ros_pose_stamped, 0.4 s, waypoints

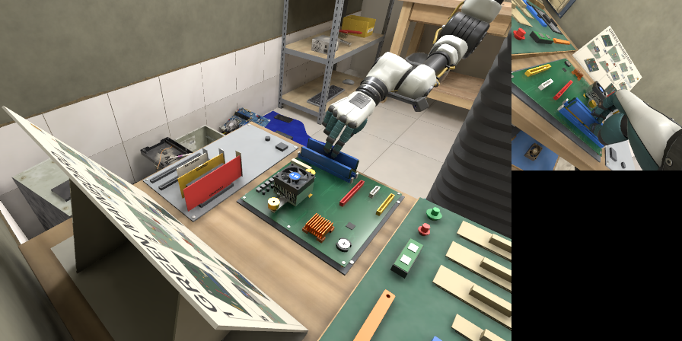R 590 -381 41, 36 -24 -90, 93 -1 37, 0, tips 15 39 123, 23 53 125, 6 53 125, -10 43 56, -22 42 51. Base. Camera 1159 -178 441, -63 -47 -62, -60 80 1
pose: {position: {x: 0.5898, y: -0.3807, z: 0.0413}, orientation: {x: 0.707, y: 0.672, z: 0.049, w: 0.215}}
gripper: {position: 0.0000}
thumb: {thumb_x: 0.0149, thumb_y: 0.0389, thumb_z: 0.1231}
index: {index_x: 0.0234, index_y: 0.0534, index_z: 0.1249}
middle: {middle_x: 0.0059, middle_y: 0.0533, middle_z: 0.1246}
ring: {ring_x: -0.0103, ring_y: 0.0428, ring_z: 0.0561}
little: {little_x: -0.0219, little_y: 0.0417, little_z: 0.0510}
base: {forward: 0.0000, left: 0.0000, turn_left: 0.000}

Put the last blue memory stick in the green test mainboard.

pose: {position: {x: 0.5900, y: -0.3809, z: 0.0336}, orientation: {x: 0.707, y: 0.672, z: 0.049, w: 0.215}}
thumb: {thumb_x: 0.0230, thumb_y: 0.0880, thumb_z: 0.0861}
index: {index_x: 0.0165, index_y: 0.0245, index_z: 0.1069}
middle: {middle_x: 0.0038, middle_y: 0.0268, middle_z: 0.1063}
ring: {ring_x: -0.0106, ring_y: 0.0423, ring_z: 0.0559}
little: {little_x: -0.0215, little_y: 0.0417, little_z: 0.0509}
base: {forward: 0.0000, left: -0.0002, turn_left: 0.000}
